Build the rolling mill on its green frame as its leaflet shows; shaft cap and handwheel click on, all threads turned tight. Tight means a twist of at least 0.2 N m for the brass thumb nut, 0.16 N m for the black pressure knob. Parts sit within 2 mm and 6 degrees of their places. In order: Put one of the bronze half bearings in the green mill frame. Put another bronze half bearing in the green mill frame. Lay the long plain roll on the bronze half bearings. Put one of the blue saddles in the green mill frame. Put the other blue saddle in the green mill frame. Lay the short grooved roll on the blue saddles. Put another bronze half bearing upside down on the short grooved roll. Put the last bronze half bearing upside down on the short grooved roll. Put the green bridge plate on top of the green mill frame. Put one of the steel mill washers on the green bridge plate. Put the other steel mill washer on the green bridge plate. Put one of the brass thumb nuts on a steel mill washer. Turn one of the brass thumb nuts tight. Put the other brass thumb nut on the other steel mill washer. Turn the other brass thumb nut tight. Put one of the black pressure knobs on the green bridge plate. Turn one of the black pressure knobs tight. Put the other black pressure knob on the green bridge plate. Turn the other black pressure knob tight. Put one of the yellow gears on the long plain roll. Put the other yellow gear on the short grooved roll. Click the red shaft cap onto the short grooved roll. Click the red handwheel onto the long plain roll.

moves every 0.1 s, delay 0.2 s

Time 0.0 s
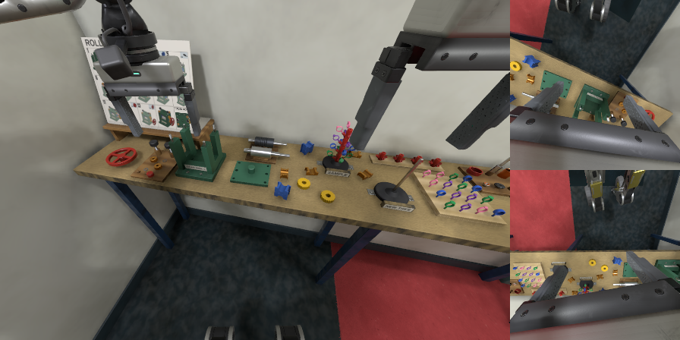C544 R544530292500600500400500499110e608489263 L454548327500600500400500499110e397504284

hold
B500500504
B500500513
B500500526
L499500500 B500500539
R499500500 B500500551
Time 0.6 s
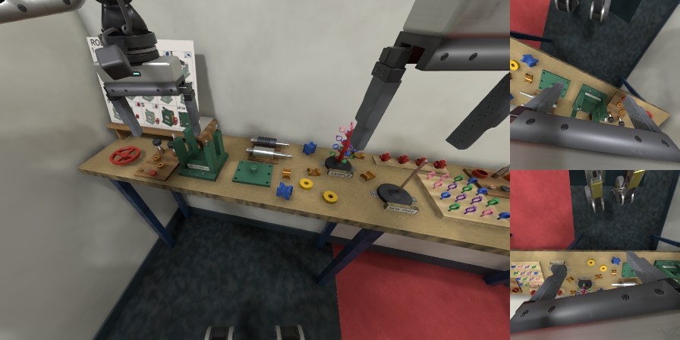C544 R544530292500600500400500499110e608489262 L454548327500600500400500499110e397504285

B500500561
R499500500 L499500499 B500500569
B500500574
B500500576
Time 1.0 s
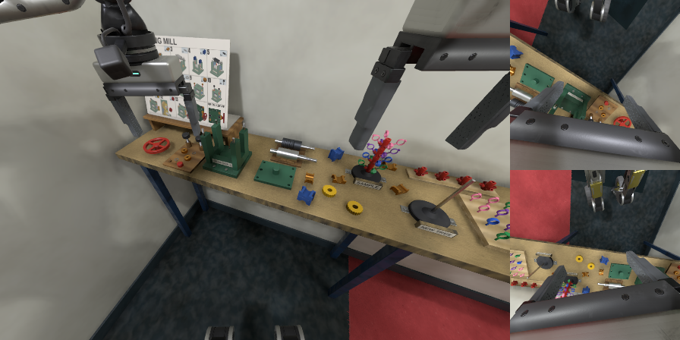C544 R544530292500600500400500499110e609489260 L454548327500600500400500499110e398504287

L500500500 B500500577
B500500575
B500500571
B500500564
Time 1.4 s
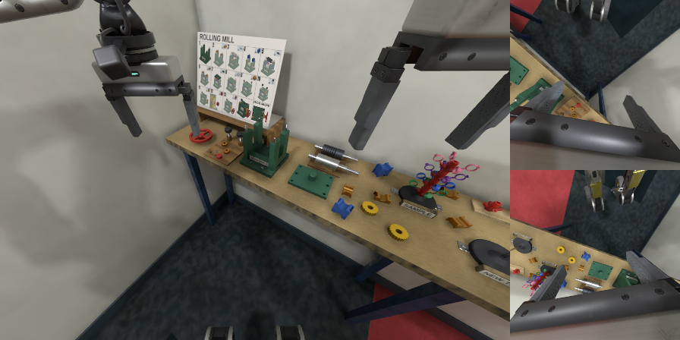C544 R544530292500600500400500499110e609489260 L454548326500600500400500499110e398505287

B500500555
B500500545
L501500500 B500500533
B500500520
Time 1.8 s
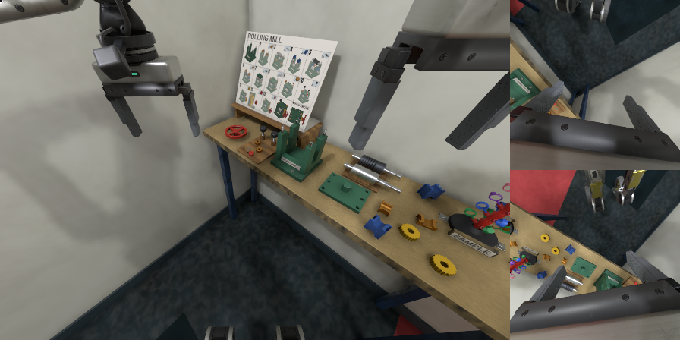C544 R544530292500600500400500499110e609489261 L454548326500600500400500499110e397505286

R501500500 B501500505
L501500501 B506500490
B515500473
R501500501 L502501502 B524499458
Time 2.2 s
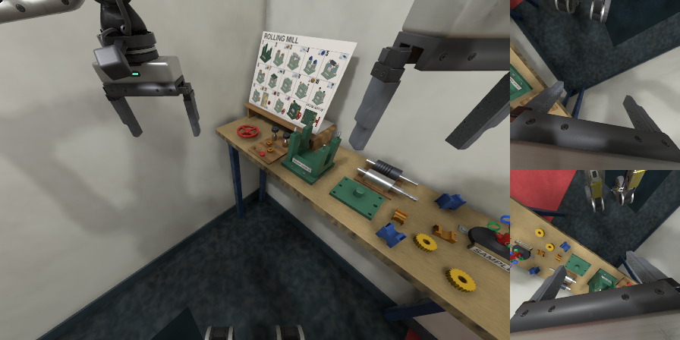C544 R544530292500600500400500499110e608489263 L454548326500600500400500499110e396505284

B532498445
B537498436
R501501500 B540498431
B541497429
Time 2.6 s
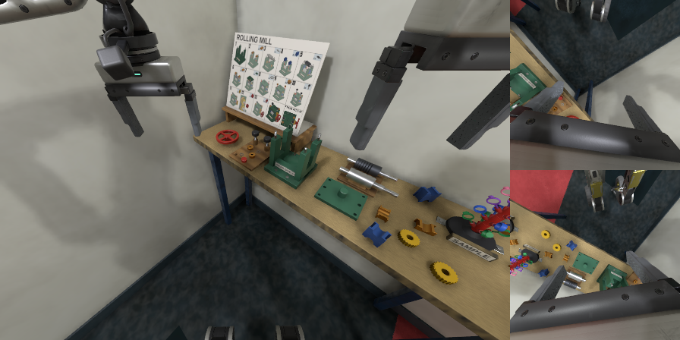C544 R544530292500600500400500499110e607489263 L454548327500600500400500499110e395505280

R501500500 B540497431
L501499500 B536498437
B530499447
B522499461
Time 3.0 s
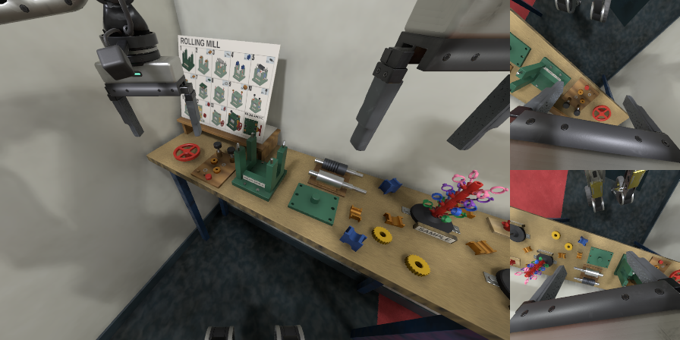C544 R544530292500600500400500499110e607489263 L454548327500600500400500499110e395504280

B513499476
R499500499 L499500499
L498500498
hold
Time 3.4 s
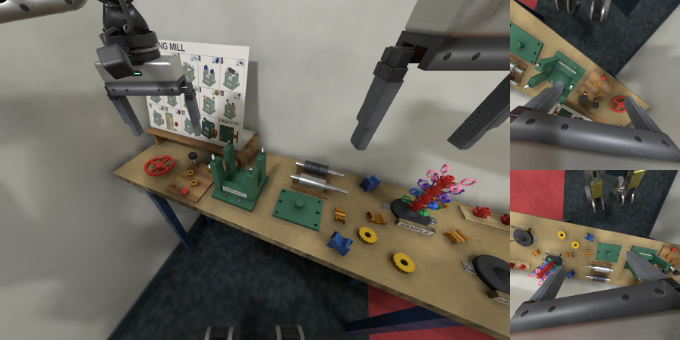C544 R544530292500600500400500499110e608489262 L454548327500600500400500499110e397504284

L500500500
hold
hold
hold
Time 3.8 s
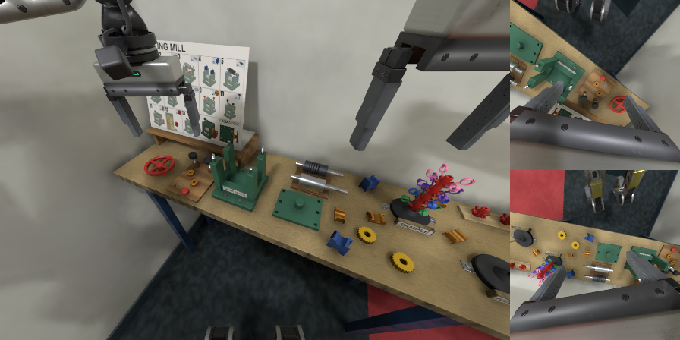C544 R544530292500600500400500499110e608489263 L454548327500600500400500499110e397505284

hold
Re501507507
Re502514513
Re502516515
Re502515514
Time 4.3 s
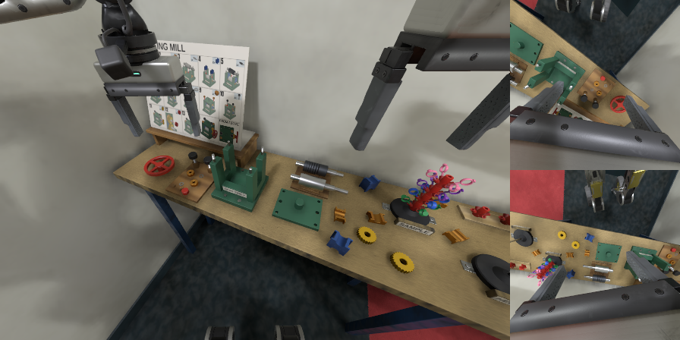C544 R544530292500600500400500499110e609490264 L454548327500600500400500499110e397505284

Re501514514
hold
hold
hold
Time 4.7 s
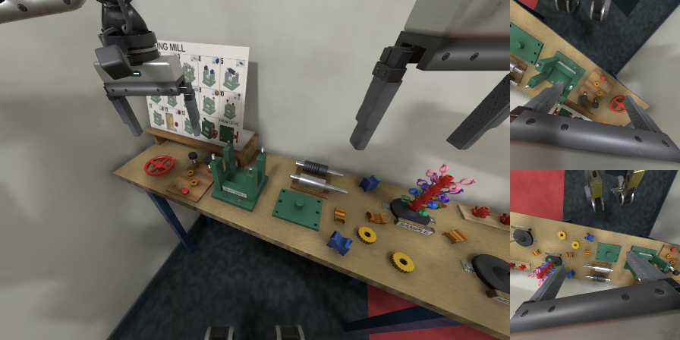C544 R544530292500600500400500499110e609497270 L454548327500600500400500499110e397505284

R502510503500501500460 L496503503500492500500
R505522507500503500460 L491508507500482500460
R508536512500506500460 L484514513500470500460
R511546515500507500474 L479519516500460500460
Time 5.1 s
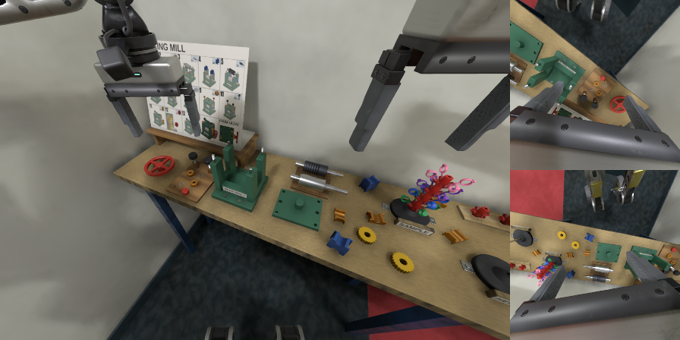C544 R544532293500600500400500500098e610498271 L454548327500600500400500495110e397505284

R512552517500508500500 L477521518500455500460
R513554517500508500500 L477522519500454500460e495506498
R513555518500509500500 L476522519500453500487e496505498
R513555518500509500500 L475522519500453500500e497506499
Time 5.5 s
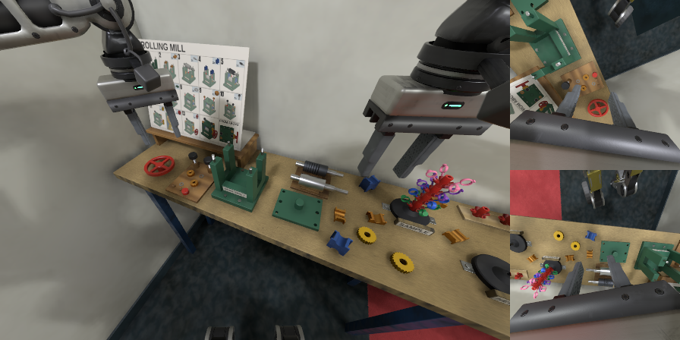C544 R549550299500600500400500509044e614508271 L446556333500600500417500445037e394508284

R513554518501508500500 L476523519500453500500e498507501
R513553517501508500500 L476523519500453500500
R512551517500508500500 L476522519500453501500
R511548516500508500500e500515504 L476522519500453501500
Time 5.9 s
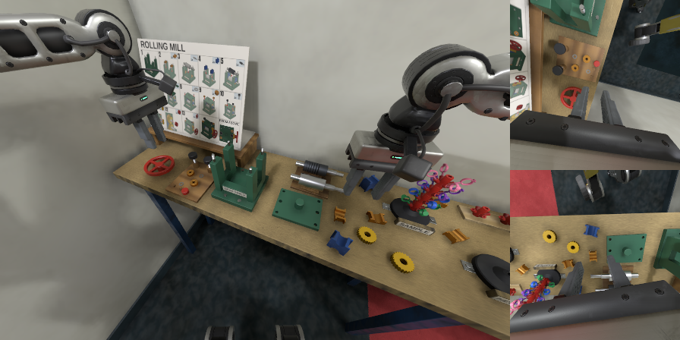C544 R554574306500600500402500522044e617518271 L435565341500600500471500404024e393510283

R509540513501506500500e500510503 L477522519501453500500
R507530510501505500500 L476522518501453500500
R505520506 L476522518500452500500
R503512504500502500500 L477522519500453500500
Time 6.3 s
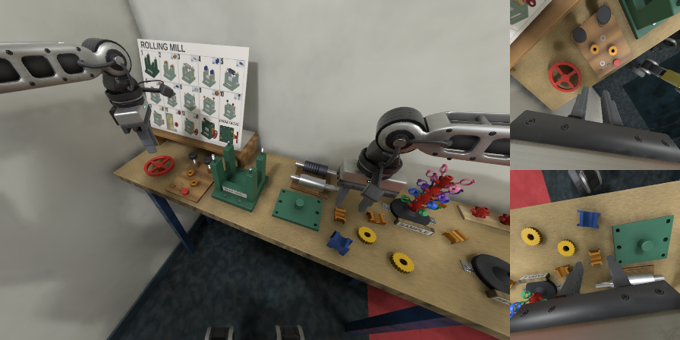C544 R559594313500600500405500532044e617525272 L425575349500600500540500408024e393515285

R501505502 L477521518500455500500
R500501501 L478520517500458501500
L481517514500464501500
L486513511501472500500
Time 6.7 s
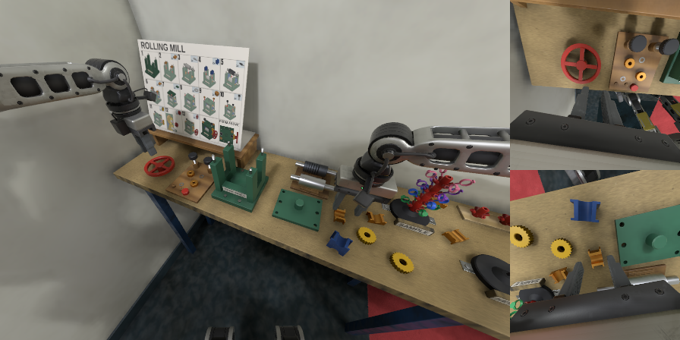C544 R560601315500600500407500536044e617527273 L415584357501600499589499454024e396520289

L491509508501481500500
L495505505500488500500
L498502502
hold
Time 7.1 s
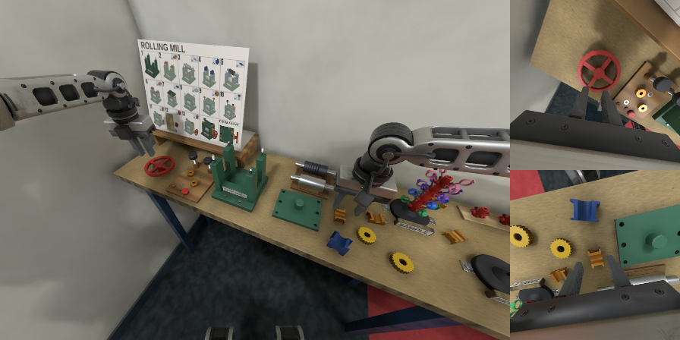C544 R560601315500600500407500536044e617527274 L409591362500600500600500496024e399524292

L500500500
hold
R500502500
R500509500
R500517499
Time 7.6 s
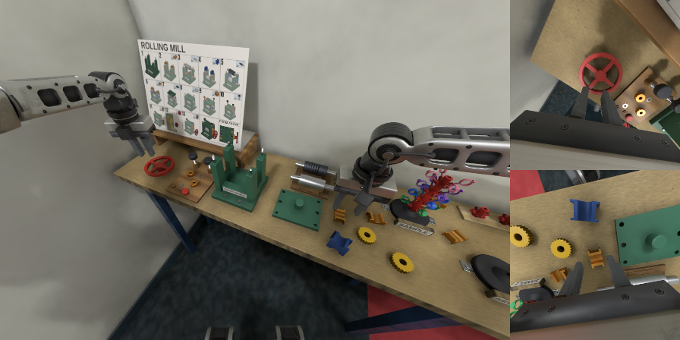C544 R560600315500600500407500536044e616527274 L408591363500600500600500501024e400524292

R500522499
R499522500
R499517500
R500511500
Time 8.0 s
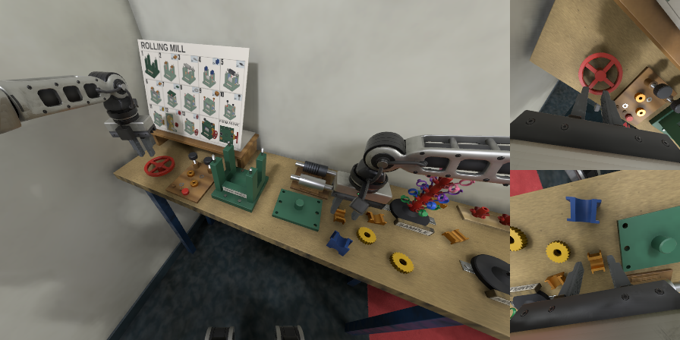C544 R560607314500600500407500536044e616529275 L408591363500600500600500500024e400524292

hold
R500502500500500500476
hold
hold
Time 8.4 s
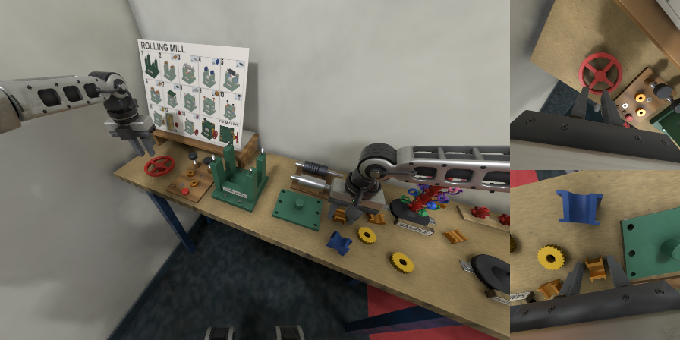C544 R560612315500600500407500536044e615531276 L408591363500600500600500500024e400524292

hold
R499498500
R495490501
R487480505500500500490
R472472511
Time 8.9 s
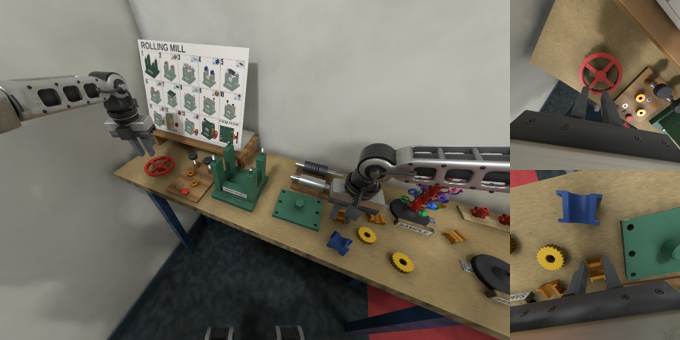C544 R560612315500600500407500536028e615531276 L408591363500600500600500500024e400524292

R459468515500501500500e475484529
R451466518e466482534 Le501497500
R449464519500501500500e462483533
R449464519e459483530
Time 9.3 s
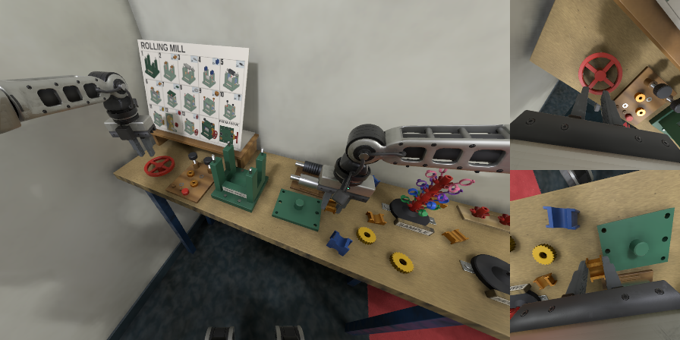C544 R549601319500600500407500536028e609527283 L408591363500600500600500500024e400524292

R449464518500501500500e458483526
R448464518501501500500e455484523
R449465518501501501500e454484519
R452467517500501501500
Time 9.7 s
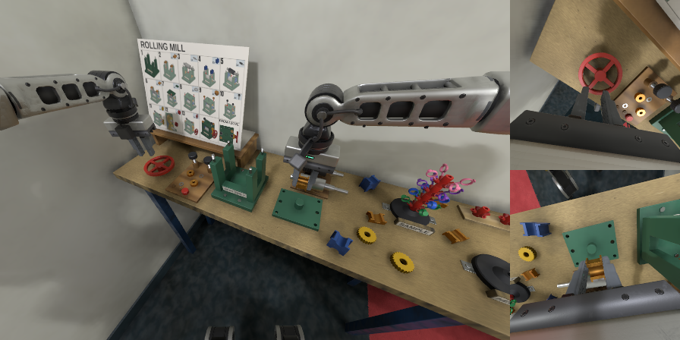C544 R528586327500600499407501537028e592519296 L408591363500600500600500500024e400523292

R457470516500501500500
R466478513
R475487509
R485503506501501501500
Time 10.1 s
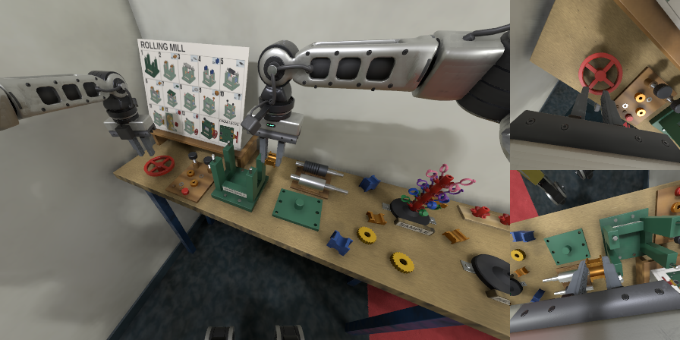C544 R507572334500600499408500539028e572513303 L408591363500600500600500500024e400523292

R492516503
R498519501
R499514500500500500500
R500507500
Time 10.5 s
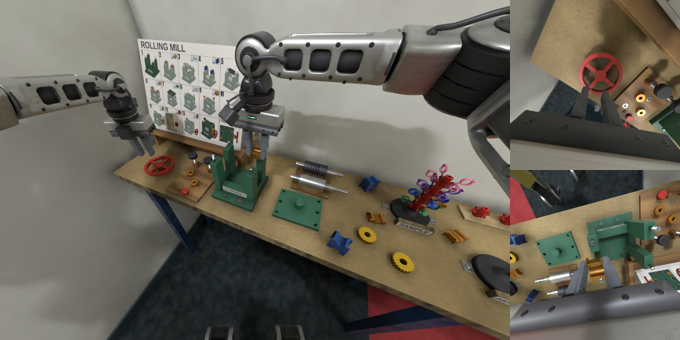C544 R499572337500600500408500540028e564514305 L408591363500600500600500500024e400523292

R500503500
hold
hold
R500500500
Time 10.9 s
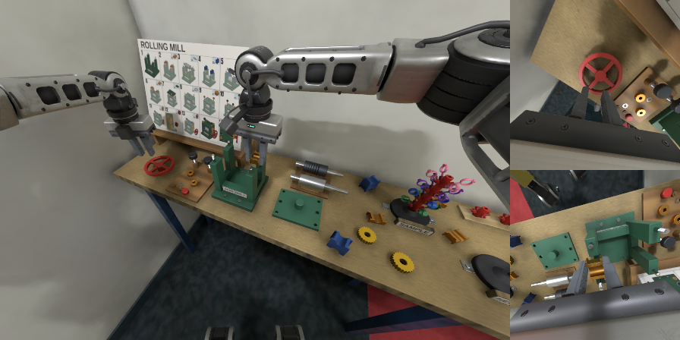C544 R499576337500600500408500540028e564516305 L408591363500600500600500500024e400523292

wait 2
R500504500
R500507500
R500508499
R500506499
R500503500
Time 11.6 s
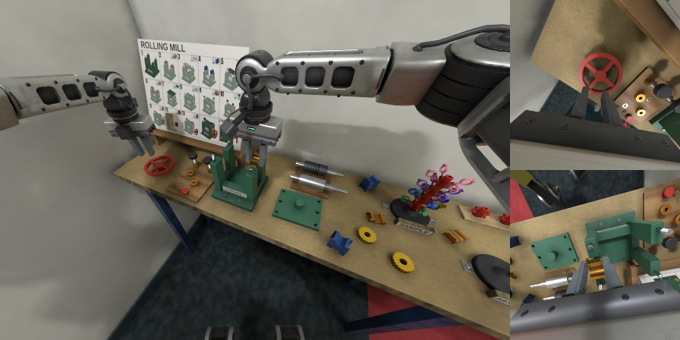C544 R499577337500600500408500540028e564517306 L408591363500600500600500500024e400523292

hold
hold
hold
R500510500
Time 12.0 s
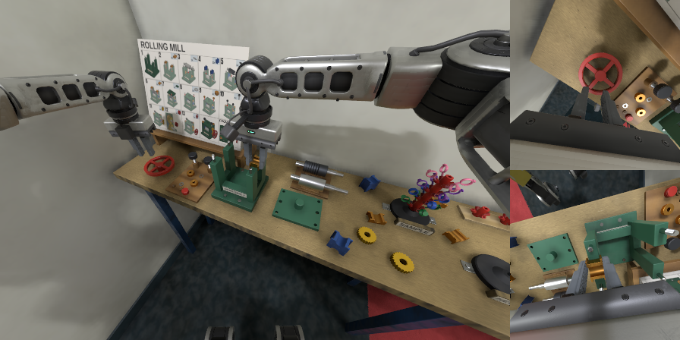C544 R499579337500600500408500540028e564517306 L408591363500600500600500500024e400523292

R500521500
R500529500
R500531500
R500530500
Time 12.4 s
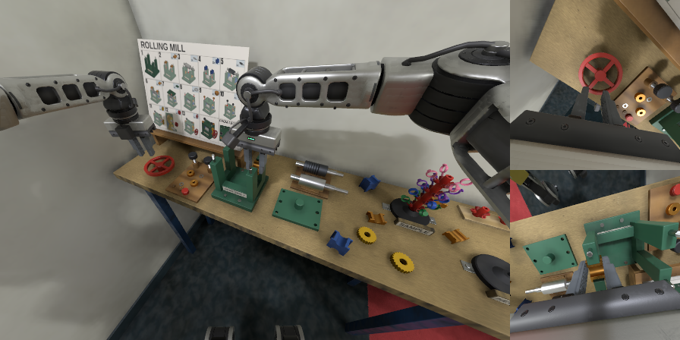C544 R499585337500600500408500540028e564520306 L408591363500600500600500500024e400523292

R500527500
R500519500
R500511500
hold
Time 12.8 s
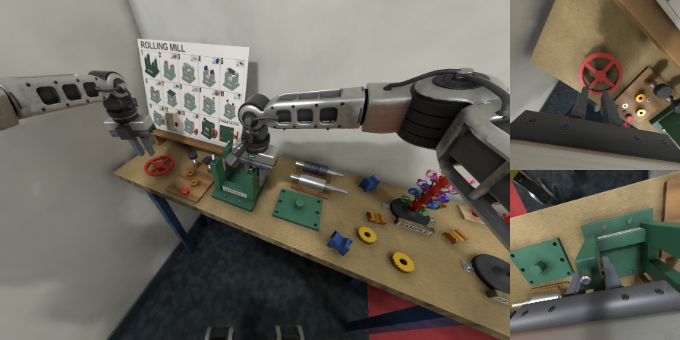C544 R499597337500600500408500540028e563526307 L408591363500600500600500500024e400523292

R500502500500500500510
hold
hold
hold
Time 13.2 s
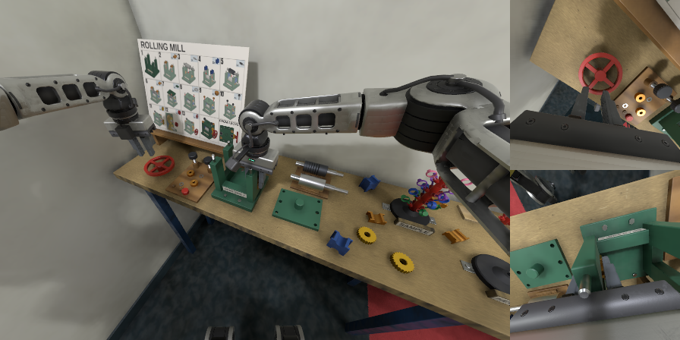C544 R499599337500600500408500540038e563528307 L408591363500600500600500500024e400523293

R500498500
R500487500
R500473500e501484499
R500457500500501500500e502474497
R500446500500506500506
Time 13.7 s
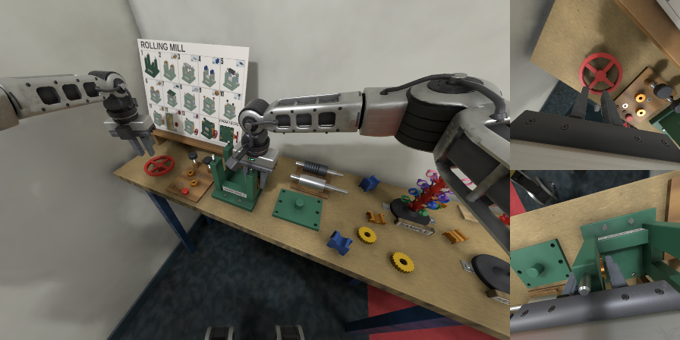C544 R499597337500600500408500540038e563527307 L408591363500600500600500500024e400523292

R502443499500519500500
R505449498499532500500
R517464496499538500500
R530479493500540500500
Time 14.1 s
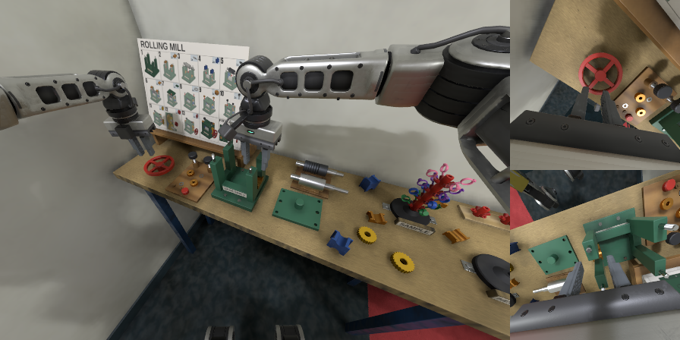C544 R499576337500600500414500551044e564515305 L408590363500600500600500500024e400523292

R546491489500544500500
R557497486500547500500e552490479
R563500484499549500500e555492473
R563500483499550500500
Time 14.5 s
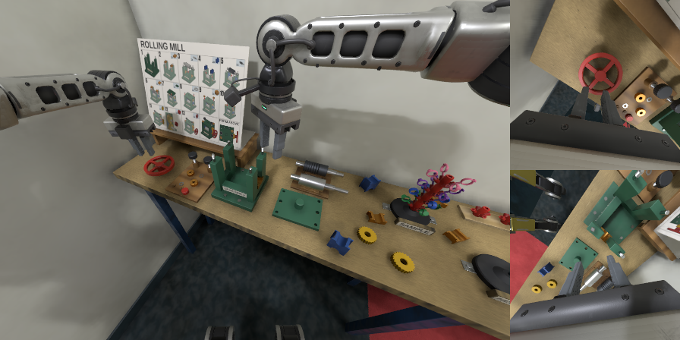C544 R511565334500600500457500590044e576508301 L408590363500600500600500500024e400523292

R563500484499550500500
R563500484500550499500
R564500484500549499500
R564500484499549500500e539509456
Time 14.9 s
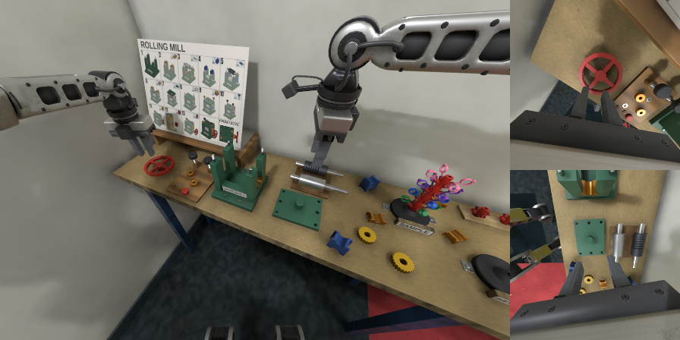C544 R538565327499600500528500596044e599507287 L408591363500600500600500500024e400523292

R563500484499550500500e535511454
R563500484499550499500
R563500484500550499500
R564500485500550499500
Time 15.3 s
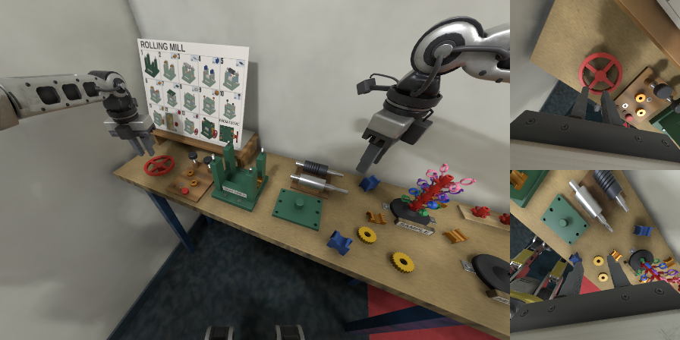C544 R565565320499600500585501552044e616511268 L408591363500600500600500500024e400523292

R564500485499549499500
R564500485499549499500
R564500484500550499500
R565500484500550499500
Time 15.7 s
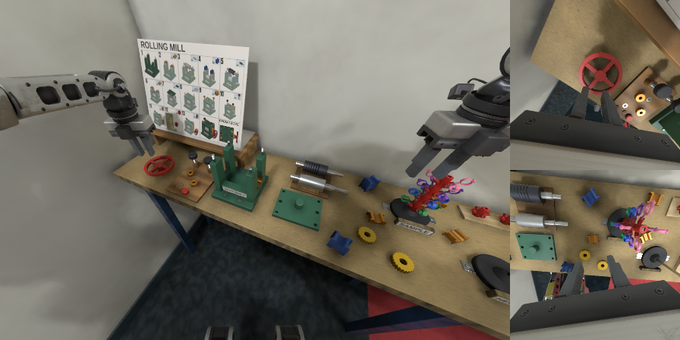C544 R592565313499600500598501482044e626521250 L408591363500600500600500500024e400523293

R564503485499549499500
R561509486499547499500
R551523488500539499500
R538537491500528499500e499514485
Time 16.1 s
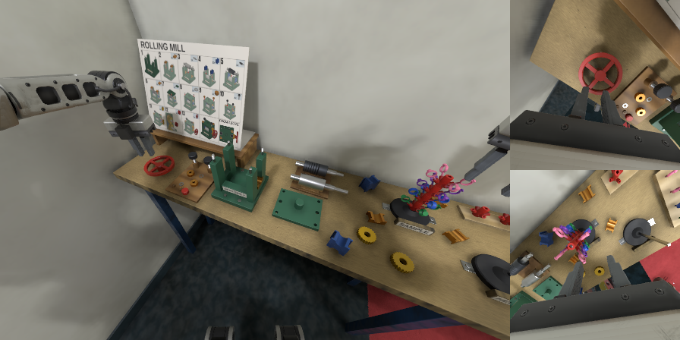C544 R618566306499600500562501421044e628531237 L408591363500600500600500500024e400523293

R522549495500516499500e499512490
R510555499500507499500e499508493
R503550500e500501497
R501541499e500498499
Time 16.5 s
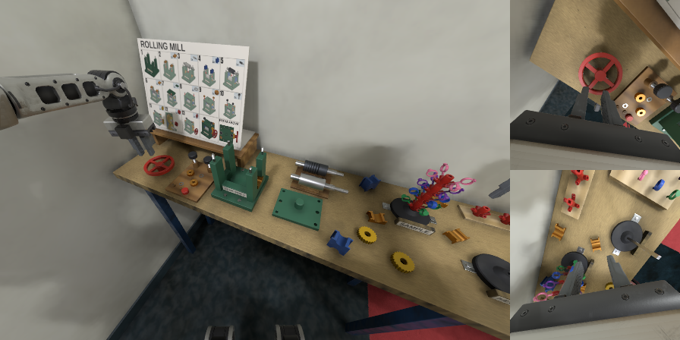C544 R635580302500600500522500403044e628536231 L408590363500600500600500500024e400523292

R500527500e500498500
R500515501e501496501
R500507501
hold
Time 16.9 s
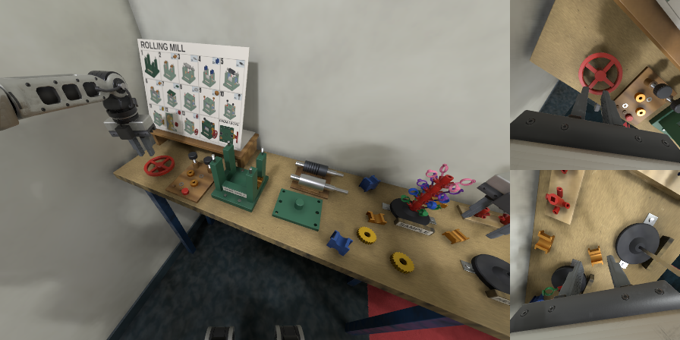C544 R636598301500600500521500402044e628536230 L408591363500600500600500500024e400523292

hold
hold
hold
hold
hold
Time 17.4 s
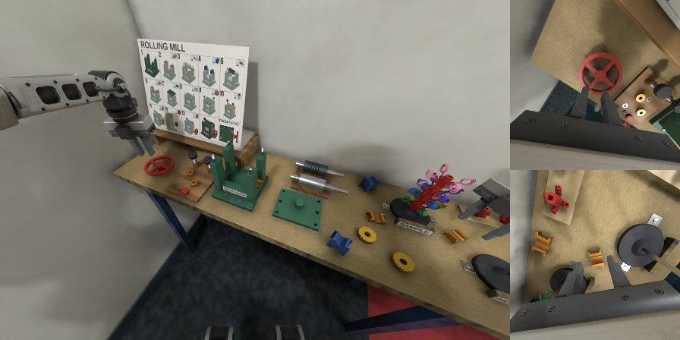C544 R636600302500600500521500402044e628535230 L408590363500600500600500500024e400523292

R499509500
R499518499
R500523499
R500522500
R500517500
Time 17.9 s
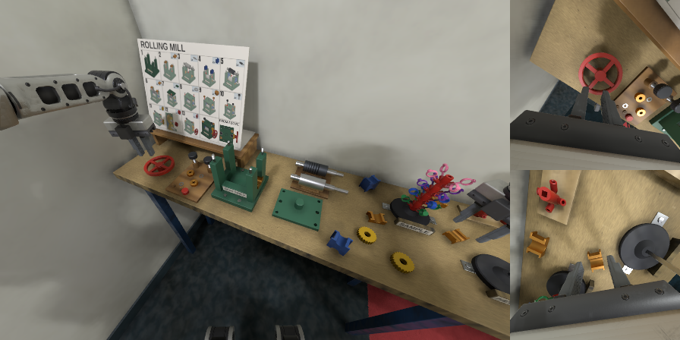C544 R635605301500600500521500402044e628535231 L408590363500600500600500500024e400523292

R500510500
R500505500
R500502500500501500476
hold
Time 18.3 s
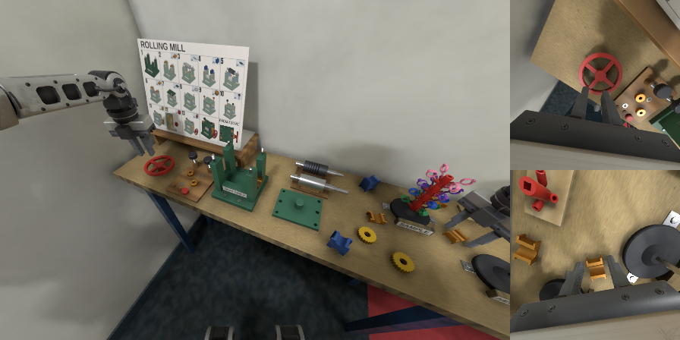C544 R635611301500600500521500402044e628534233 L408590363500600500600500500024e400523292

hold
hold
R500498500
R500488500
R500474500
